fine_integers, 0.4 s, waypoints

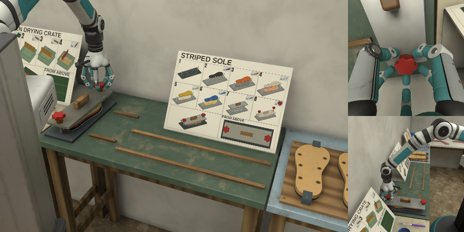R 717 -107 94, 0 0 -100, 100 2 0, 49, tips 0 -33 146, 31 -10 146, 20 25 146, -18 26 146, -32 -8 146. Base. Camera -644 -378 767, 85 -3 -52, -2 -100 1
71730,-10701,9403,21923,22456,2,4867,0,-3316,14640,3118,-1033,14640,2039,2508,14613,-1770,2608,14623,-3175,-842,14627,0,0,0

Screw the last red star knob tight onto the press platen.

71752,-10677,9475,11201,29334,7,5159,0,-3367,14642,3218,-1024,14641,2047,2615,14630,-1969,2708,14626,-3244,-961,14626,-2,-9,-1
